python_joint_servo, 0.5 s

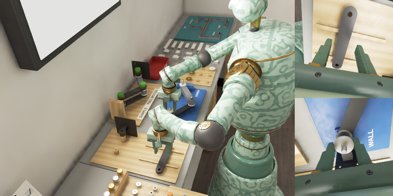R joints 64 -13 -71 72 96 -128 27, 414 124 82, -1 0 -100, -100 -6 1, 38. L joints 58 86 -74 121 101 -86 -25, 344 410 76, 0 0 -100, 100 6 0, 48. Torso joints 333. Base. Camera -27 1202 1018, 38 -71 -59, -91 -41 -8
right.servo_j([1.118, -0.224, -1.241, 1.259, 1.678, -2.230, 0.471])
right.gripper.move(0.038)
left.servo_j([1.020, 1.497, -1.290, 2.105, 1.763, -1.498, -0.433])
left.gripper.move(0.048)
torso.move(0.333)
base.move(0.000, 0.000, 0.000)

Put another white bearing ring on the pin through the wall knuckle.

right.servo_j([1.117, -0.225, -1.241, 1.256, 1.675, -2.228, 0.469])
right.gripper.move(0.052)
